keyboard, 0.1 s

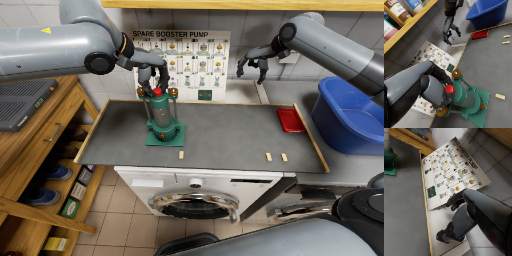R 228 381 559, 1 100 0, -74 1 68, 67, tips 16 5 124, 27 88 125, 6 89 125, -13 41 67. L -104 307 388, 0 100 -1, -66 0 -75, 17, tips 17 -29 123, 25 -64 125, 6 -62 125, -14 -43 56. Base. Head -12 52. Camera 546, 0 78 62, 100 0 0

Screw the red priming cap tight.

L> d1 r1 e2 x15
